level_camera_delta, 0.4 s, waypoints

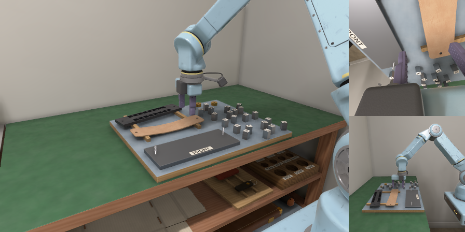R 50 263 700, 1 100 0, -39 1 92, 65. Camera 363, 0 37 93, 100 0 0

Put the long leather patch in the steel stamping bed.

R453534509501486501500
